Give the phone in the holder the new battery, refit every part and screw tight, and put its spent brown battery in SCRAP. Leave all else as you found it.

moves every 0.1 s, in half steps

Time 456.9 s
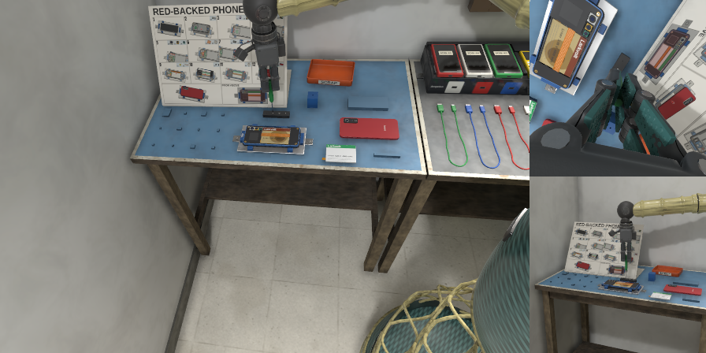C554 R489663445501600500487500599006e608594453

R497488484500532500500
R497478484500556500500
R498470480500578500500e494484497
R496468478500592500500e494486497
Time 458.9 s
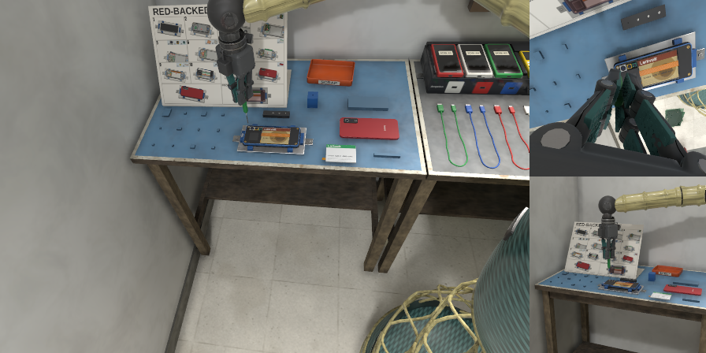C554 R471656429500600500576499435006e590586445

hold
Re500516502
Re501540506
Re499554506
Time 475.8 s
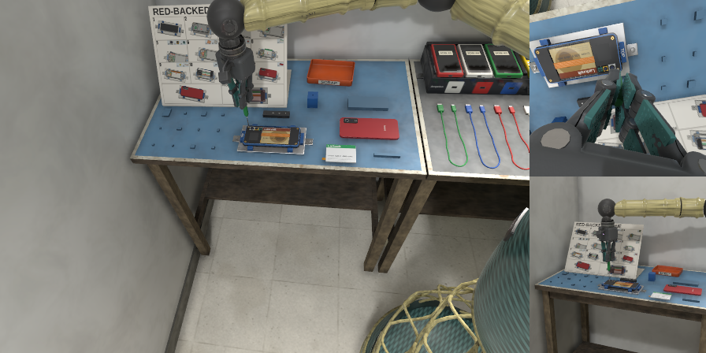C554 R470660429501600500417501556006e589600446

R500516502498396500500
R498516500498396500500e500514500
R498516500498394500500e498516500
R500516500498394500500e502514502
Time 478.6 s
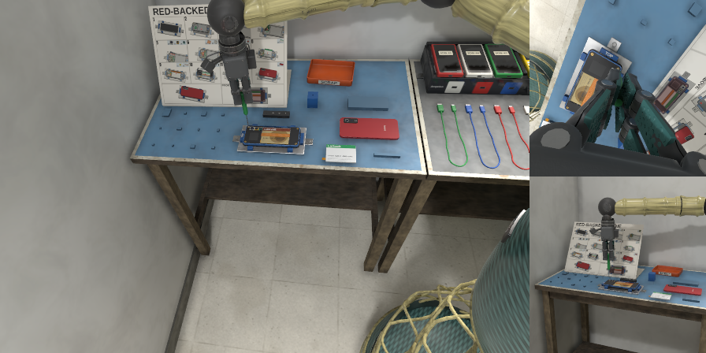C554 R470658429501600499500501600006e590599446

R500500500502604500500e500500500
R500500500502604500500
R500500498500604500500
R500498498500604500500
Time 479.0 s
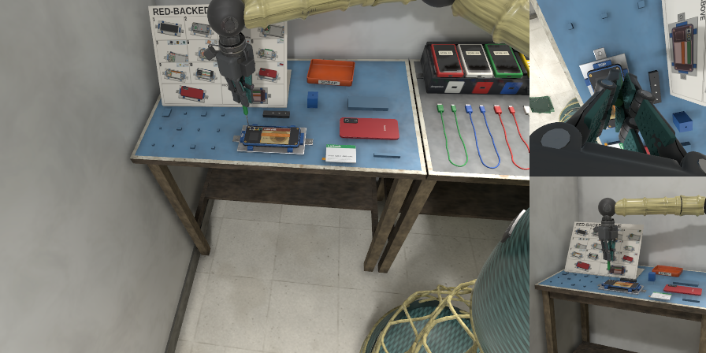C554 R470659429501600500562500578006e590598446

R500498500500604500500
R500498500500606500500e500498500
R500496500500604500500
R500492498502604500500
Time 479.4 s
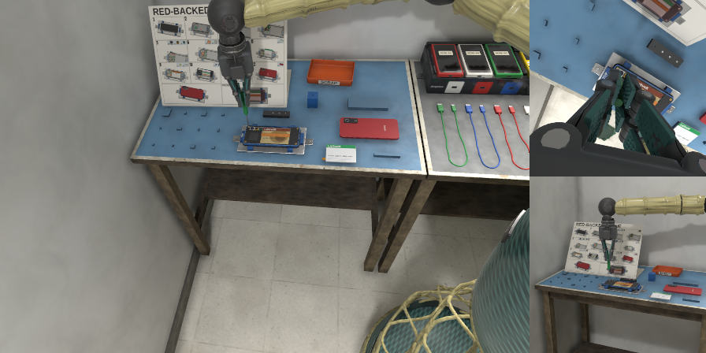C554 R471658429501600499600499503006e590597446

R500490498502604500500e500494500
R500492498500604500500e500498500
R500494500500578500500e500496500
R500496500500536498500
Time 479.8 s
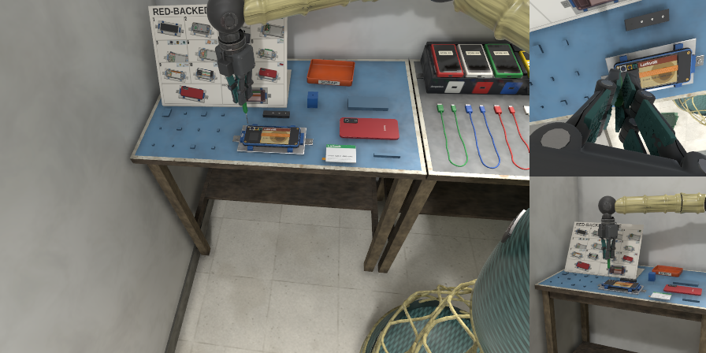C554 R471656429500600500578500437006e590595446

hold
R498500498500500500500
hold
R500506500
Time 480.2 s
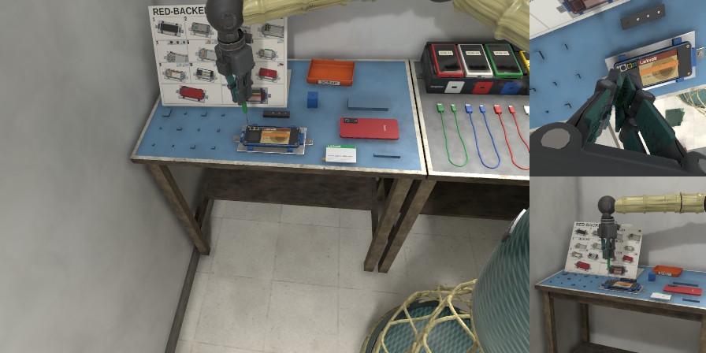C554 R470656429501600500576499434006e589595446

R500516500
R500524500
R500526500
R500516500500474500500
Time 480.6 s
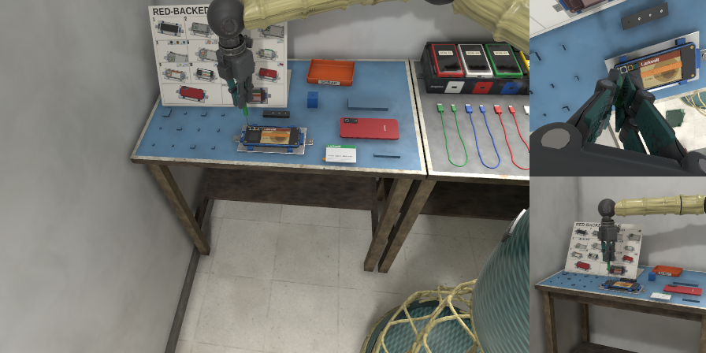C554 R470660429501600500576499435006e589597446

R500516500500432500500
R500516500498404500500e504514502
R500516500498396500500e504518502
R500516500500394500500e498512500
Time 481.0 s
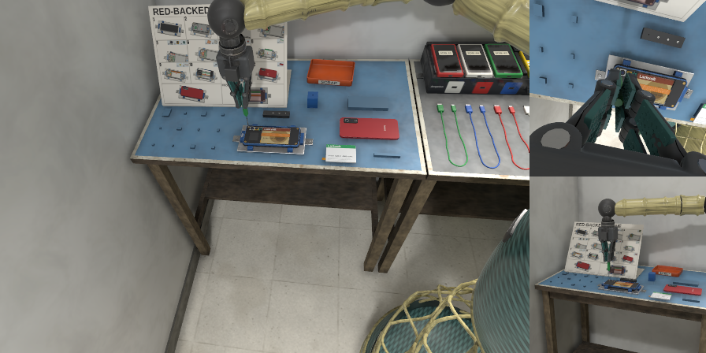C554 R470660429500600500599499490006e590598446

R500516500500394500500e498508500
R500516500500394500500e502512502
R500516502498394500500e502514502
R500516502498394500500
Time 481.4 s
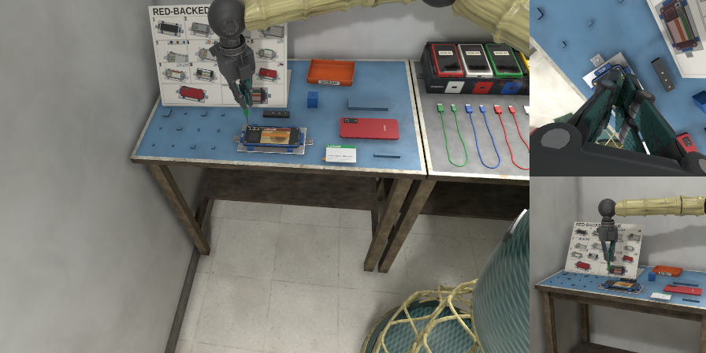C554 R470660429500600500578500562006e590598446

R498516500500394500500
R498516500500396500500
R498516500500394500500e498510500
R500516500500394500500e504516502
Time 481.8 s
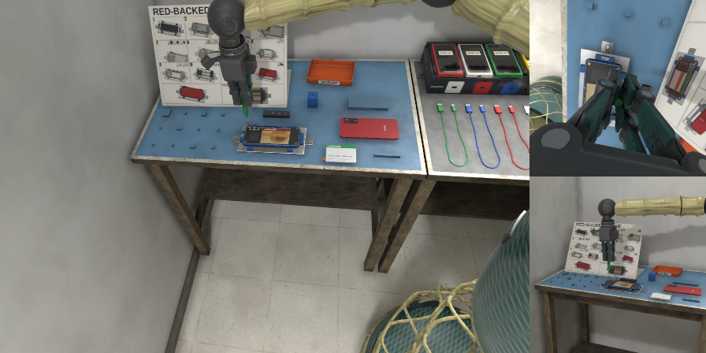C554 R470660429501600500513500599006e589599446

R500516502498394500500
R500516502498394500500
R498516500500394500500
R498516500500394500500e500510500
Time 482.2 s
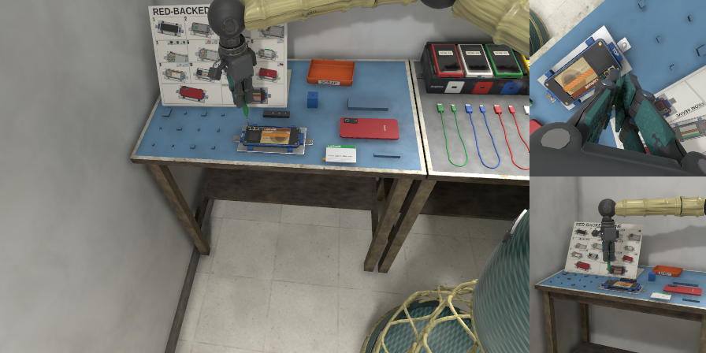C554 R471660429501600500440501580006e589599446

R498516500498394500500e500512500
R500516500498394500500e506516503
R500516500500394502500
R500516500498394500500
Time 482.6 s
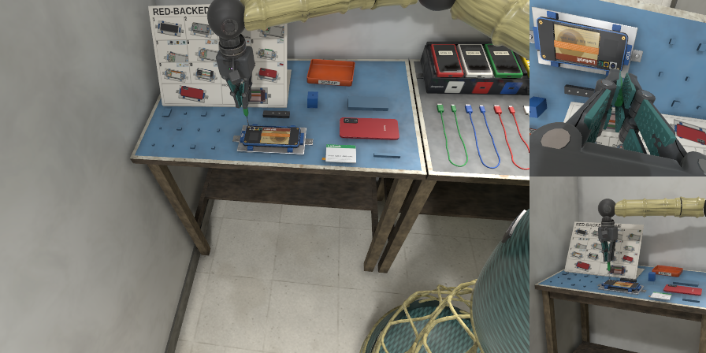C554 R471659429501600500401501515006e590600446

R498516500498394500500
R498516500498394500500
R500516500498394500500e504516502
R500516500500394500500e502516500
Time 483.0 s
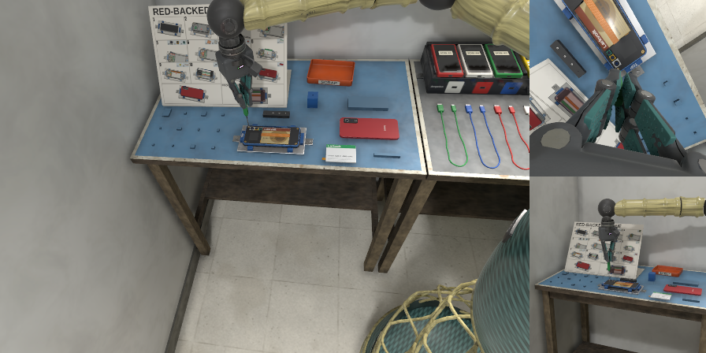C554 R470659429501600500419501442006e589600446

R500516500498394500500e502510502
R498516500498394500500e500512500
R498514500498402500500
R500504500500438500500
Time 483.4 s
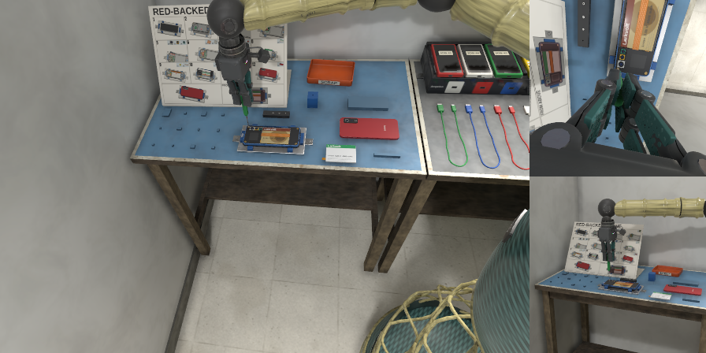C554 R470659429501600500481500402006e589601446

R500494500500482500500
R500492500500538500500
R500492498500580500500
R500496498500600500500e500498500
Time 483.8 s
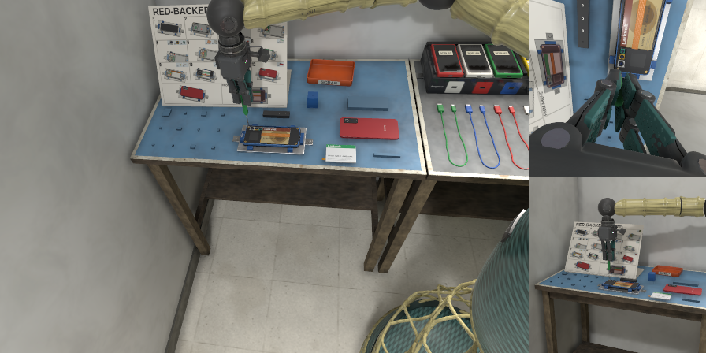C554 R470659429501600500470500405006e590599446

R500500500500604500500
R500500500502604500500
R500498500502604500500e500498500
R500498498500604500500
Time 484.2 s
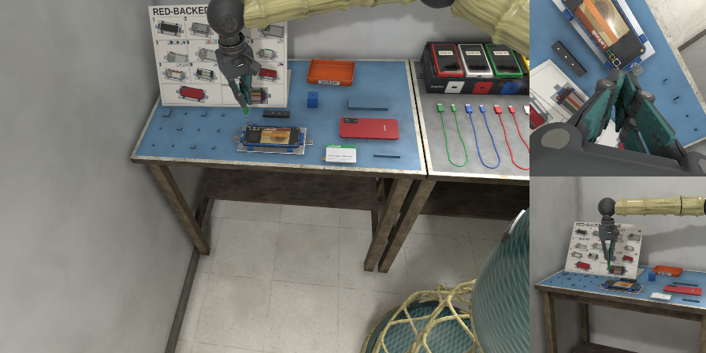C554 R470658429501600500408501460006e590599446

R500500500500604500500
R500500500500604500500e500498500
R500500498502604500500
R500500500502604500500e498500500
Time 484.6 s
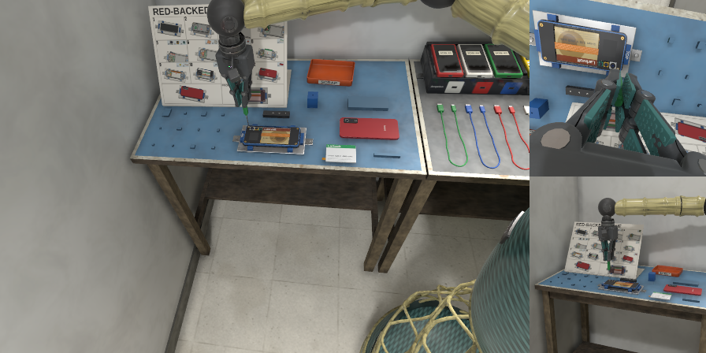C554 R470659429501600500407501536006e590599446

R500498500500604500500
R500500500500604500500
R500500500502604500500e500498500
R500498498502604500500
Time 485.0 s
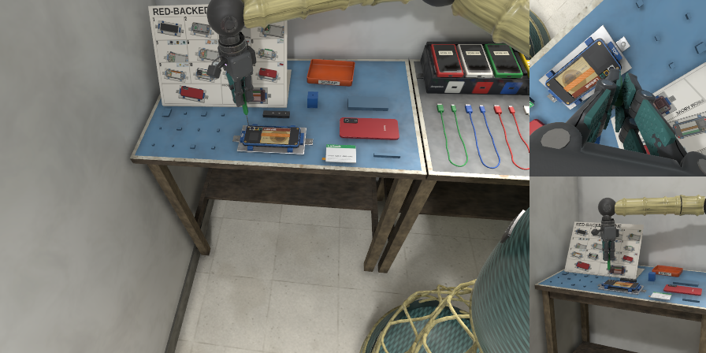C554 R470658429501600500450501586006e590598446

R500500498500604500500
R500498500500604500500e500498500
R500500500500604500500
R500500498502606500500
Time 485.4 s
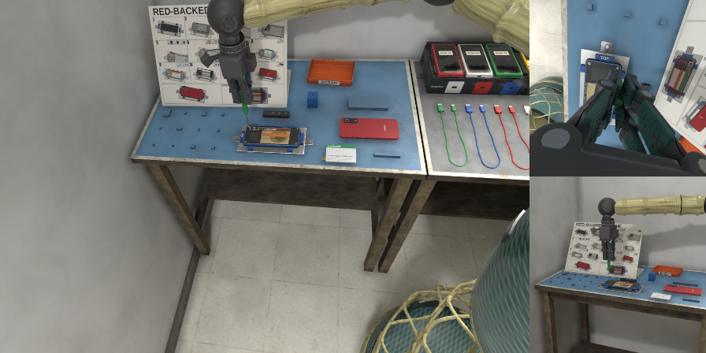C554 R470658429501600499534500594006e590597446

R500500498502604500500e500498500
R500500498502604500500
R500500500500604500500
R500498500500604500500
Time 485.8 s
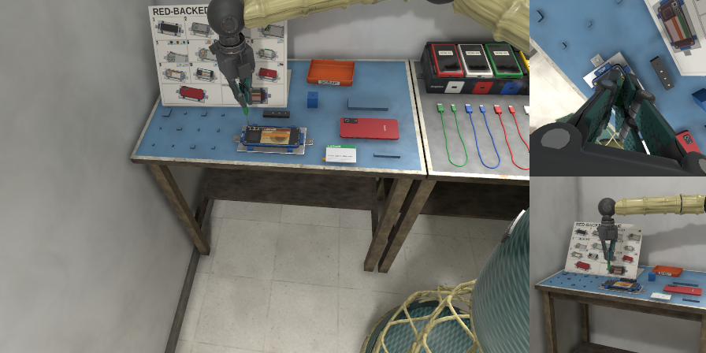C554 R470658429501600500590499544006e590596446

R500496500500604500500e500498500
R500492500502604500500
R500490500502606500500
R500490498500606500500
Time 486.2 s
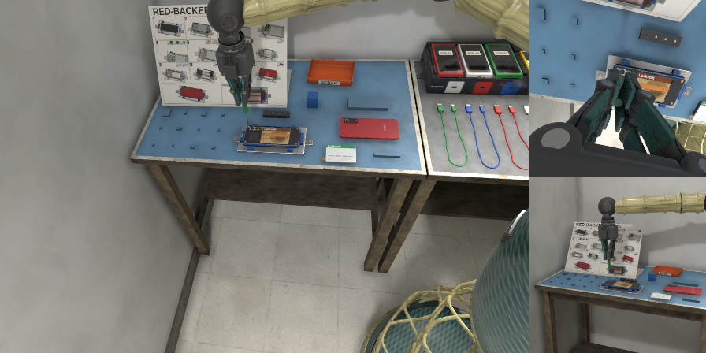C554 R470657429501600500595499468006e590594446

R500492498500586500500e500496500
R500496500500544500500
R500500500
hold
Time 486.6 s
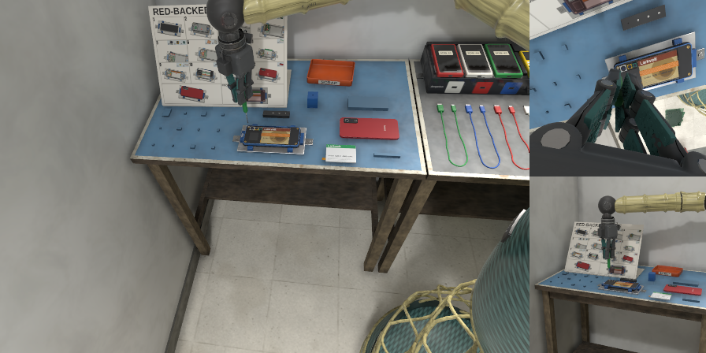C554 R470656429501600499576499435006e590594446

R500498498500500500500
hold
R500504500
R500514500
R500522498
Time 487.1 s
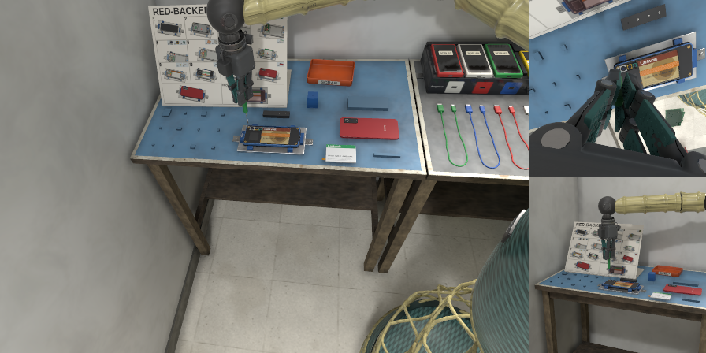C554 R471658429501600499576499435006e590594446

R498524498
R498518500500482500500
R500514500500442500500
R500514500500412500500
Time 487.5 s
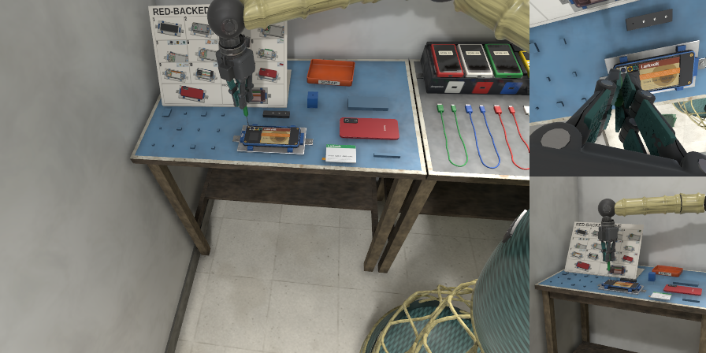C554 R470659429501600500582499443006e589595445

R500514500500400500500e504516502
R500514500498398500500e502520502
R500516502498396500500e504514502
R500516502498396500500e504514502
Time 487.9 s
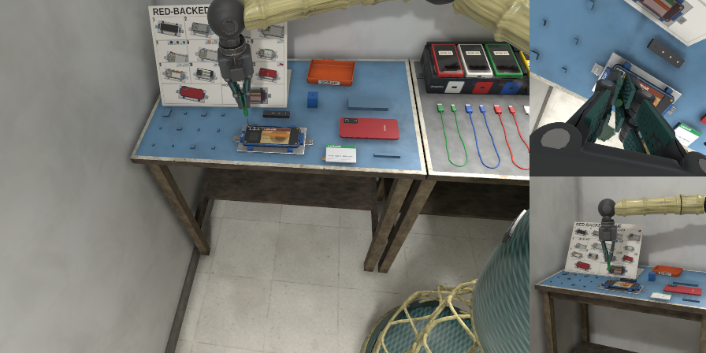C554 R471659429501600500598499521006e589597446

R500516500500396500500
R498516500500396500500
R498516500498398500500
R498516500498398500500
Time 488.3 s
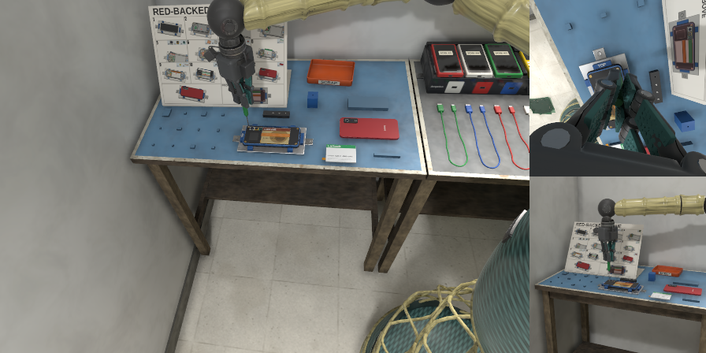C554 R470659429501600500556499583006e589597445

R500516500498396500500e504516502
R500516500498396502500e506518505
R500516500498398500500e504516502
R498516500498396500500
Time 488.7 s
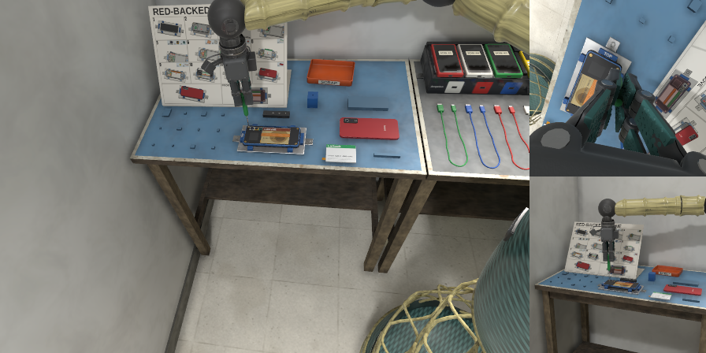C554 R471659429501600500484500599006e590598446

R498516500498396500500
R500516500498398500500
R500516500498398500500
R500516500498396500500e498514500
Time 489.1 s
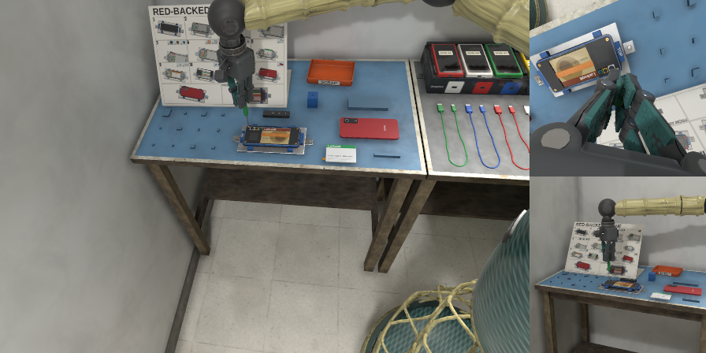C554 R471659429500600500421500561006e590598446

R498516500498396500500e500518500
R500516500498398500500e500514500
R500514500498398500500e500508502
R500512498500396500500e500506502
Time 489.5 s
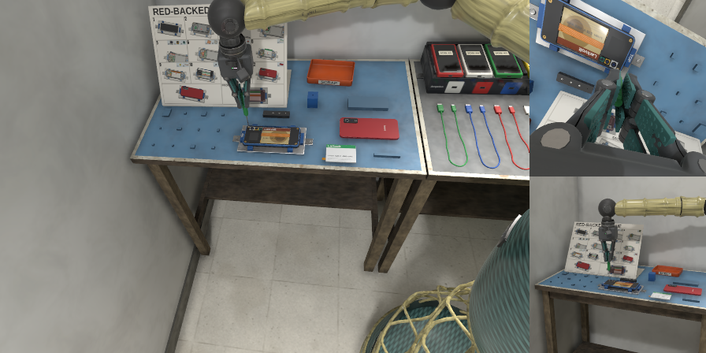C554 R470659429501600500400501500006e590600446

R500510500500396500500e500506502
R500510500498396498500e500512500
R500510500498398498500
R500510500500396500500
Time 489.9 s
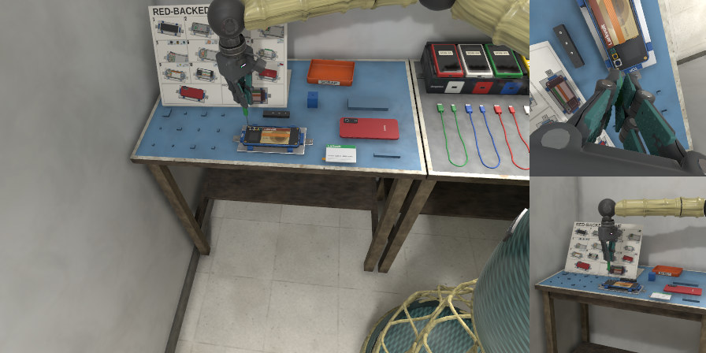C554 R470659429501600500428500431006e590600446

R500508500500400500500
R500496500500432500500
R500480500500472498500
R500476498
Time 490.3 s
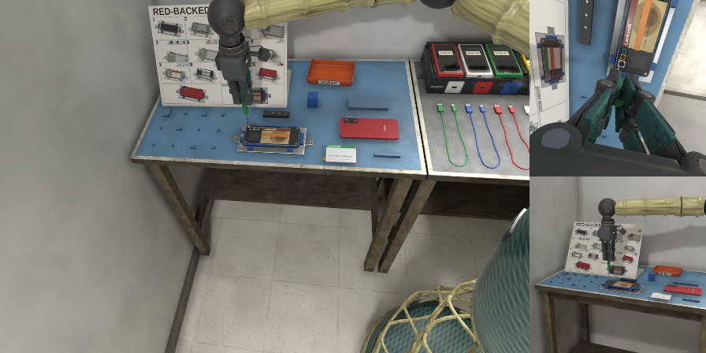C554 R470658429501600500478500403006e590599446

R500484498500498500500
hold
hold
hold
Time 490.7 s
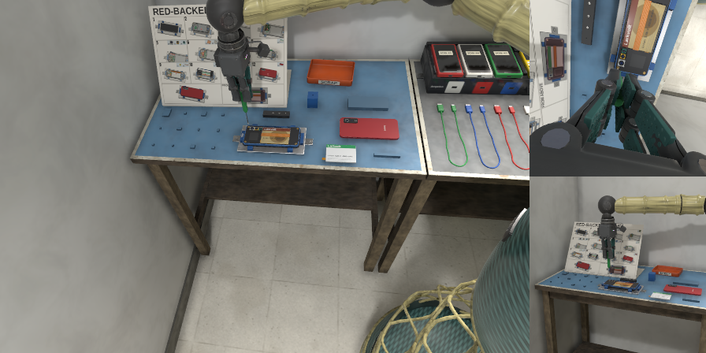C554 R470656429501600500479500402006e590598446

hold
R500496500500520500500e500506500
R502494502500544500500
R509496511500570500500
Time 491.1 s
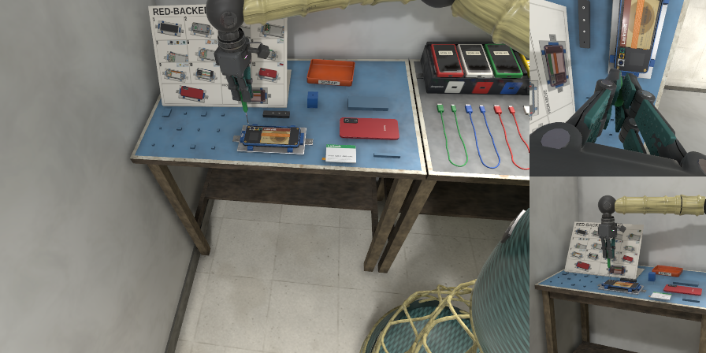C554 R471656429501600500464500407006e590598446

R516498520500592500500
R520504524500606500500e519500510
R518506526500608500500e521504512
R518506524500608500500e517502510
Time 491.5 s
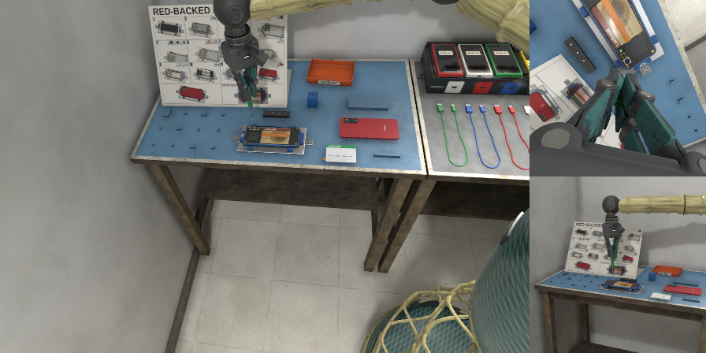C554 R474656434501600499411500455006e594598448

R518502524502610500500e521496510
R520506522502608498500e517502508
R520500524500608500500e521496510
R520506524500610500500e521502510
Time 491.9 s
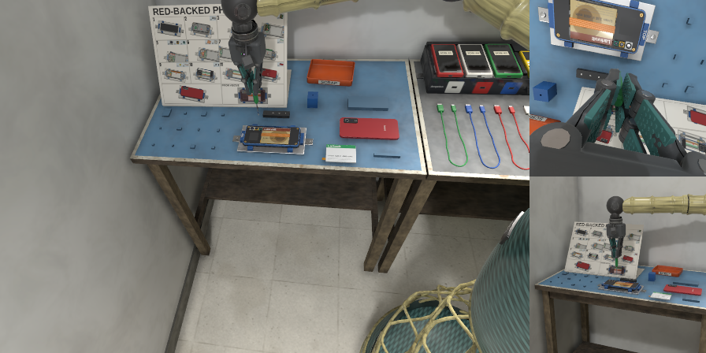C554 R478657439501600500403501524006e598598450

R518502524500610500500e517496508
R518506524502608500500e517498508
R518502524502606500500e517498508
R514504519500588500500e515500507
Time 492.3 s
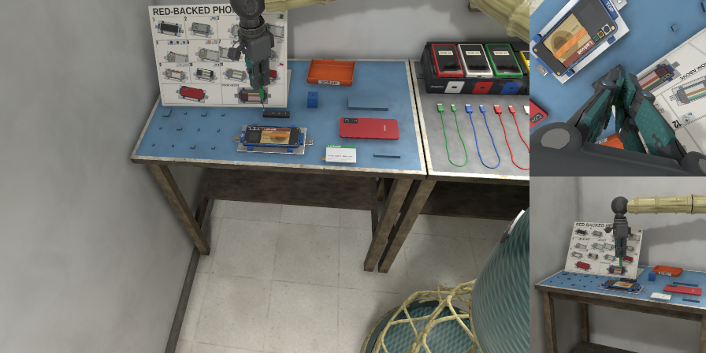C554 R482658444501600500450500587006e603597452

R511514511500560500500
R505510507500534500500
hold
hold
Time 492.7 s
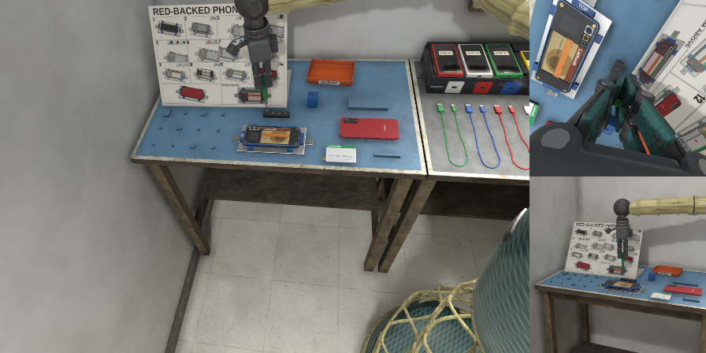C554 R484660446501600499488501599006e604598452

hold
hold
hold
R498506500
R496512500
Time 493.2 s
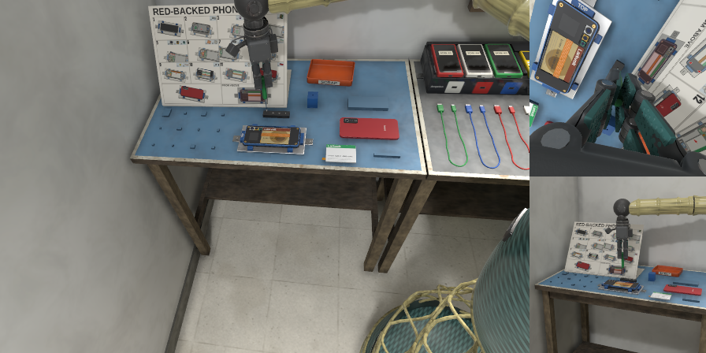C554 R484661446501600499487501599006e604598452

R498514500
R500510500
R500508498
R500510498
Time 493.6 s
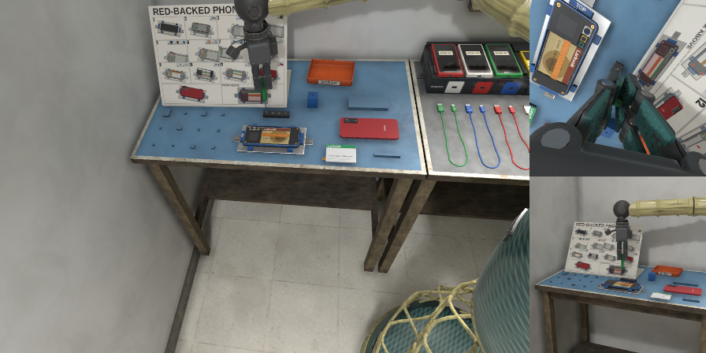C554 R484662446500600500487500599006e604599452

hold
hold
R502504500500502500500
R502498500
R502500500
